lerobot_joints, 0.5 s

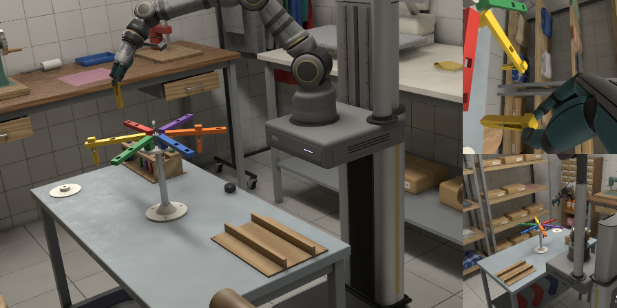R joints 54 30 20 73 29 50 -103, 544 -292 354, 30 -36 -88, 76 65 0, 6, tips 13 27 104, 13 53 105, 5 37 56. Torso joints 581. Base. Camera 1199 1418 775, -48 -81 -35, -84 54 -9
{"j1.pos": 54.3, "j2.pos": 29.6, "j3.pos": 20.2, "j4.pos": 73.3, "j5.pos": 29.3, "j6.pos": 49.9, "j7.pos": -102.7, "grip.pos": 7, "thumb_x.pos": 12.7, "thumb_y.pos": 26.7, "thumb_z.pos": 103.6, "index_x.pos": 12.9, "index_y.pos": 52.5, "index_z.pos": 104.5, "middle_x.pos": 5.1, "middle_y.pos": 37.1, "middle_z.pos": 55.7, "t1.pos": 580.8, "forward.pos": 0.0, "left.pos": 0.0, "turn_left.pos": 0.0}

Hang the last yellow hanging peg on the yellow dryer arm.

{"j1.pos": 40.4, "j2.pos": 38.4, "j3.pos": 23.5, "j4.pos": 60.3, "j5.pos": 23.4, "j6.pos": 56.2, "j7.pos": -100.3, "grip.pos": 3, "thumb_x.pos": 12.7, "thumb_y.pos": 28.9, "thumb_z.pos": 103.0, "index_x.pos": 13.1, "index_y.pos": 50.0, "index_z.pos": 103.8, "middle_x.pos": 5.1, "middle_y.pos": 37.2, "middle_z.pos": 56.1, "t1.pos": 580.8, "forward.pos": 0.2, "left.pos": -0.2, "turn_left.pos": 0.0}
